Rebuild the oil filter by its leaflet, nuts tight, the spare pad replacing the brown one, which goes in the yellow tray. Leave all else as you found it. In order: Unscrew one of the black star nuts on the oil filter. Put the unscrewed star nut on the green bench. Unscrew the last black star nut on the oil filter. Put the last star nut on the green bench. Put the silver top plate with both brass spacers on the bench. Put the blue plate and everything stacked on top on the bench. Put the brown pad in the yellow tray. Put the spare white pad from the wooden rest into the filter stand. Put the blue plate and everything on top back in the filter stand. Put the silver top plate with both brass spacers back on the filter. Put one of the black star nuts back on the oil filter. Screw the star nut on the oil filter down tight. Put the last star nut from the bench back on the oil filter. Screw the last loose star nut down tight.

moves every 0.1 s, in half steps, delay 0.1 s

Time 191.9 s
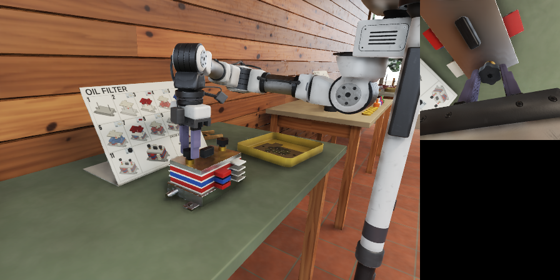C517 R490557409500600500561500420036e529515488

hold
hold
R500500500500548500500
R500500500500598500500e501494502
R500500500498616499500e503486503
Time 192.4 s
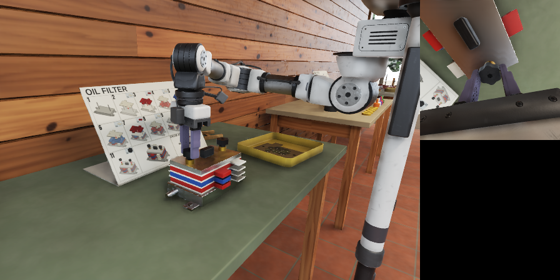C517 R490557409500600500550500413036e529515488

R500500500498616499500
R500500500498616499500e502490501
R500500500498618499500
R500500500498618499500e503488503
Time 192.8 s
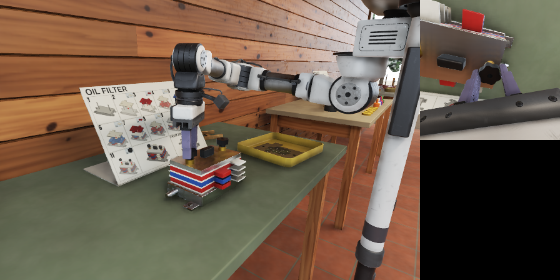C517 R490557409500600500466500406036e529512488

R500500500498618499500
R500500500498618499500e505482504
R500500500498616501500
R500500500499616502500e504482501
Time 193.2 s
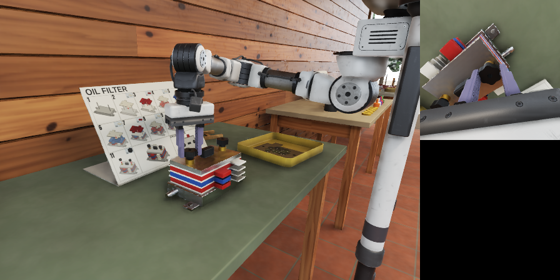C517 R490557409501600500406501467036e530509488

R500500500499618502500
R500500500499618502500e506478502
R500500500499616502500
R500500500500616500500e504478499
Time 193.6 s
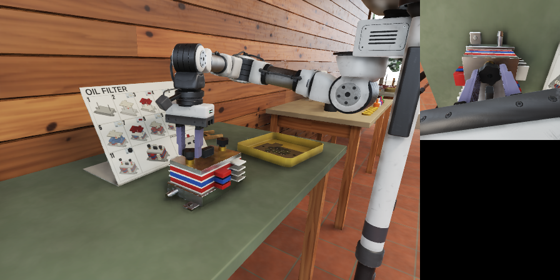C517 R490558409500600500414500551036e530505488

R500500500500618500500
R500500500500618500500e504478499
R500500500500616500500
R500500500500616500500e505474497
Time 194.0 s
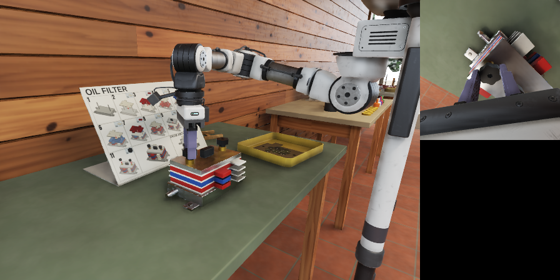C517 R490558409500600500484500599036e531500488

R500500500500618500500
R500500500500618500500e507470496
R500500500500618500500
R500500500500618500500e507472496
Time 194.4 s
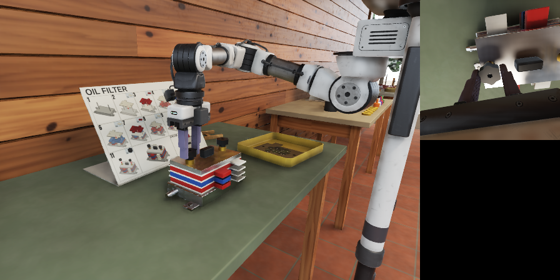C517 R490558409500600500565500576036e532495487

R500500500500608500510
R500500500500568500507e505478495
hold
R500500500500504500500
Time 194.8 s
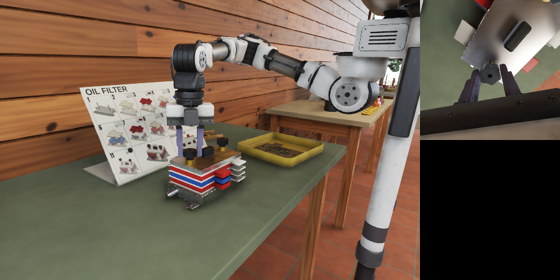C517 R490558409500600500599500513043e534490486

R500500500500492500500
R500500500500452500500
R500500500500408500500e494524507
R500500500500386500500
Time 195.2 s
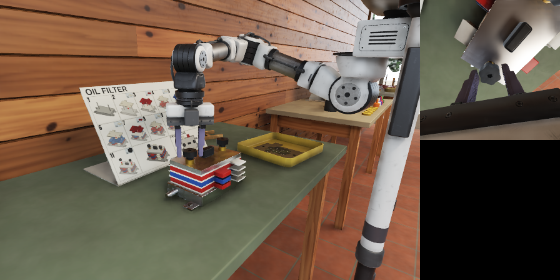C517 R490558409500600500597500526043e533491487

R500500500500382500500e495526505
R500502500500382500500
R498500501502384501500e495528505
R500500500500384500500e495524503
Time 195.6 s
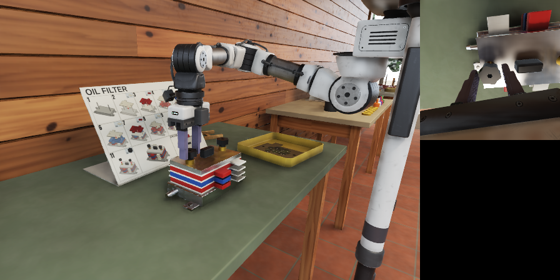C517 R490558409500600500543500590043e532497488

R500500500500382500500
R500500500500382500500e496520501
R500500500502382501500
R500500500502384501500e496520501
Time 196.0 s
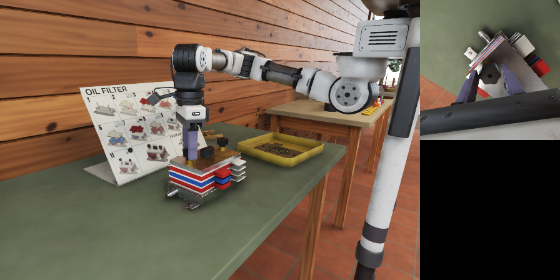C517 R490558409500600500458500591043e531502488

R501500498500384500500
R500500500500382500500e496516499
R500502500500382500500
R500500500500384500500e498512499
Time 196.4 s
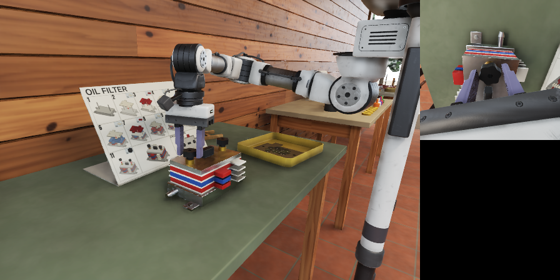C517 R490558409500600500403500526043e530507488

R500500500500384500500
R500500500501382502500e498512499
R500500500499382502500
R500500500500382500500e498512499
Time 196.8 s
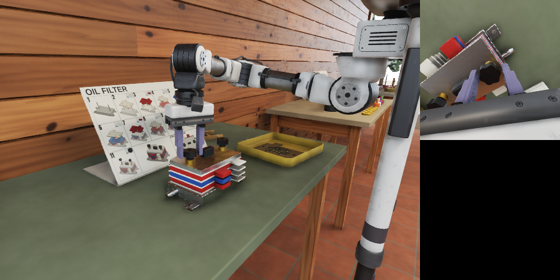C517 R490558409500600500418500443043e530510488

R500500500502384501500
R500500500502384501500
R500500500500382500500e498514499
R500500500500382500500
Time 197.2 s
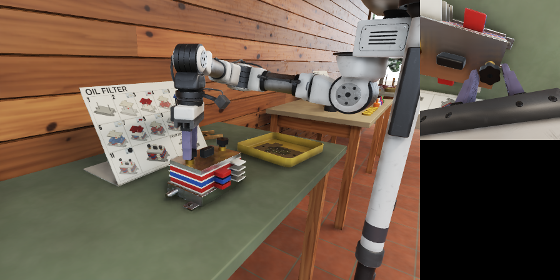C517 R490558409500600500492500400043e529513488

R500500500500392500482e500504500
R500502500500432500500
R500500500500476500500
R500498500500496500500
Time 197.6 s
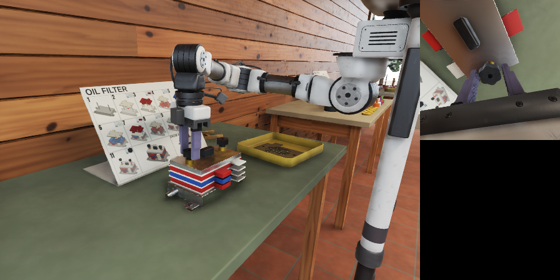C517 R490558409500600500560500420043e529515488

hold
R500500500
hold
hold
R500500500500548500500
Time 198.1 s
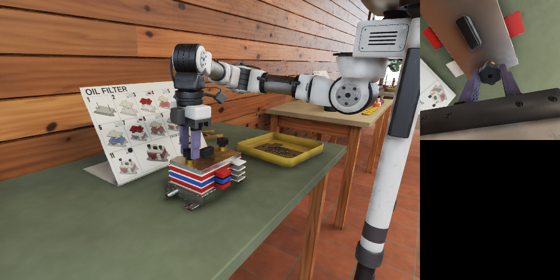C517 R490558409500600500562500421036e529515488

R500500500500598500500e501494502
R500500500500616500500
R500500500500618500500e503484503
R500500500500618500500
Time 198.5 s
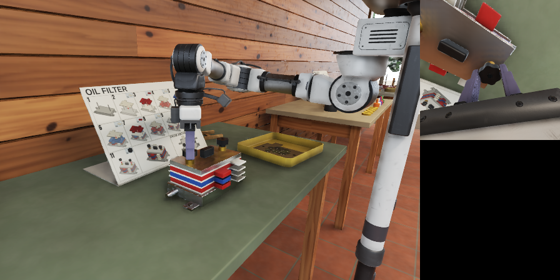C517 R490558409500600500498500400036e529514488

R500500500500616500500e503486503
R500500500500616500500
R500500500500618500500e503486503
R500500500500618500500
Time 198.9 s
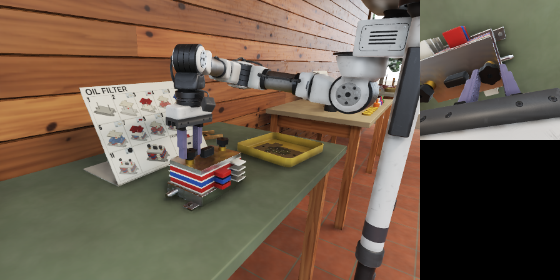C517 R490558409500600500422500437036e529511488

R500500500500618500500e505480504
R500500500499618502500
R500500500499618502500e504482501
R500500500499616502500
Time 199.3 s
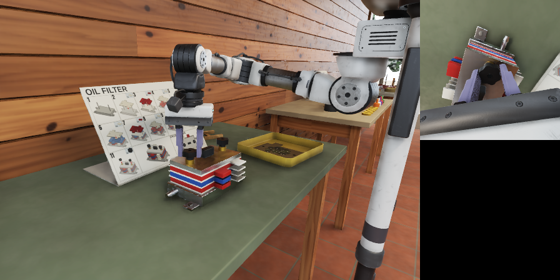C517 R490558409500600500402500520036e530507488

R500500500499616502500e504482501
R500500500500618500500e506476502
R500500500500618500500
R500500500500618500500e504478499
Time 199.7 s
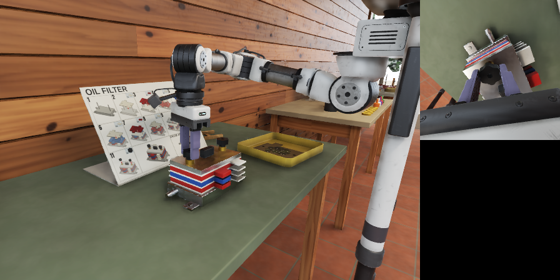C517 R490558409500600500453500588036e531503488

R500500500500618500500
R500500500500616500500e506474500
R500500500500616500500
R500500500500618500500e507474498
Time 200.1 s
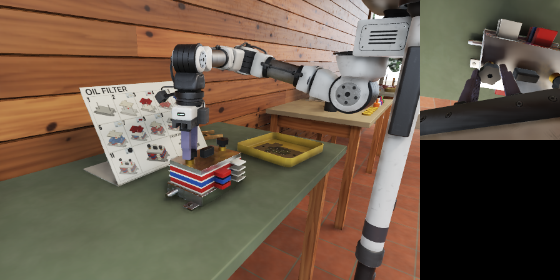C517 R490558409500600500537500593036e532498488

R500500500499618502500
R500500500499618502500e507472496
R500500500499612502500e508468494
R500500500499572502500
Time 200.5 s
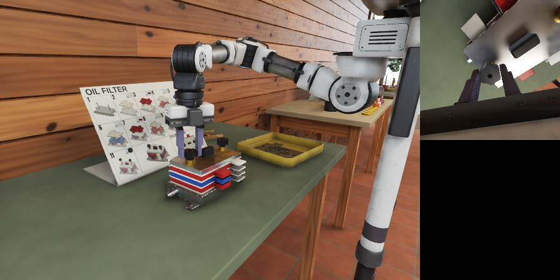C517 R490558409501600500595499532036e533493487

R500500500499528502500
hold
hold
R500500500500504500524
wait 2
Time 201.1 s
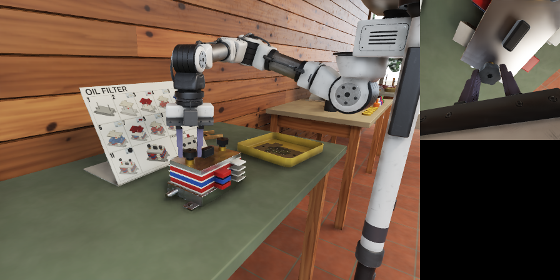C517 R490558409500600500599500512036e533491487

hold
hold
hold
hold
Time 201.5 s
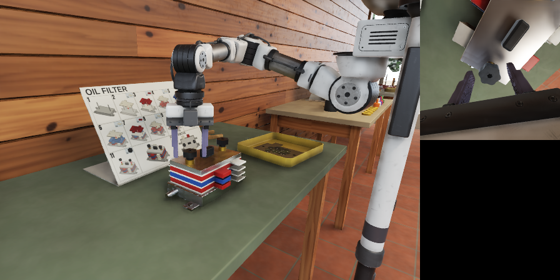C517 R490558409500600500599500511060e534490487

hold
R500496500
R500478500
R502458501500500500520
R512446501
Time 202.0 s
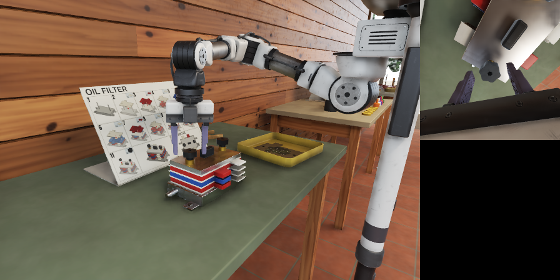C517 R490555409500600500599500511060e534490487

R524444505e511498513
R543444510e518502524
R558446514e532484528
R568444517
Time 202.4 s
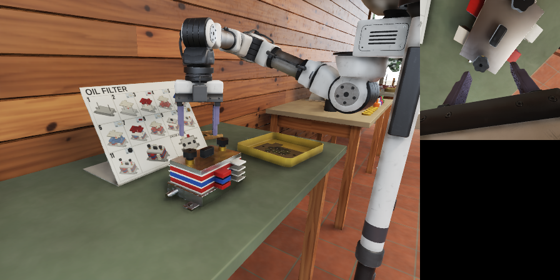C517 R497543410500600500599500511078e537488489

R568446515
R556456514
R543468510
R524482505
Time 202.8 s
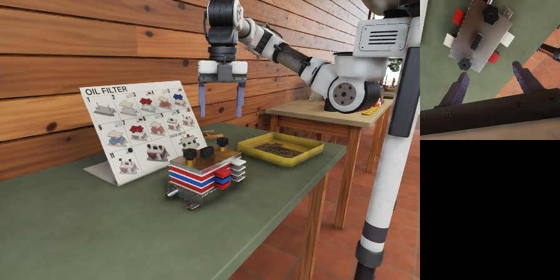C517 R510532413500600500599500511080e545482495

R508494500
hold
hold
hold
